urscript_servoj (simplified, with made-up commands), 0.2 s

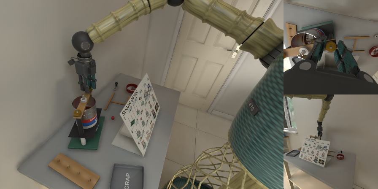R joints 109 23 49 83 -66 -61 -121, 858 -116 265, 0 0 -100, -21 -98 0, 35. Torso joints 798. Base. Camera 488 408 720, 12 -78 -61, -96 -26 14
servoj([1.8950, 0.4081, 0.8508, 1.4432, -1.1485, -1.0584, -2.1180])
rq_move(175)
set_torso([0.798])
set_base([0.000, 0.000, 0.0000])

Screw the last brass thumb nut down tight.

servoj([1.8414, 0.4466, 0.9462, 1.4435, -1.2319, -1.1190, -2.4708])
rq_move(205)
set_base([0.000, 0.000, 0.0002])
